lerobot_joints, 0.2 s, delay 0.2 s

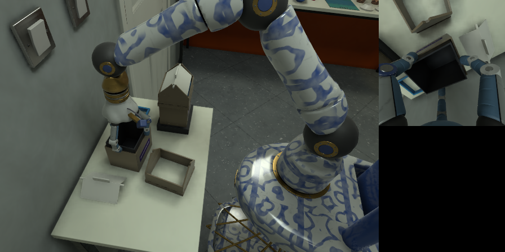R joints 13 39 30 87 -20 60 -14, 573 66 111, -1 2 -100, 82 57 0, 94, tips 0 -61 146, 41 24 147, -50 28 146. Torso joints 472. Camera 290 451 656, 16 -66 -74, -95 -30 6
{"j1.pos": 13.4, "j2.pos": 38.8, "j3.pos": 30.0, "j4.pos": 86.8, "j5.pos": -19.8, "j6.pos": 60.0, "j7.pos": -13.6, "grip.pos": 66, "thumb_x.pos": 0.0, "thumb_y.pos": -60.7, "thumb_z.pos": 146.5, "index_x.pos": 40.8, "index_y.pos": 24.4, "index_z.pos": 146.9, "middle_x.pos": -49.7, "middle_y.pos": 28.4, "middle_z.pos": 146.3, "t1.pos": 472.4}

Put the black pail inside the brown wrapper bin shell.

{"j1.pos": 13.4, "j2.pos": 38.8, "j3.pos": 30.0, "j4.pos": 86.8, "j5.pos": -19.8, "j6.pos": 60.1, "j7.pos": -13.6, "grip.pos": 81, "thumb_x.pos": 0.0, "thumb_y.pos": -70.8, "thumb_z.pos": 146.5, "index_x.pos": 55.9, "index_y.pos": 32.9, "index_z.pos": 146.6, "middle_x.pos": -59.3, "middle_y.pos": 33.7, "middle_z.pos": 146.3, "t1.pos": 472.4}
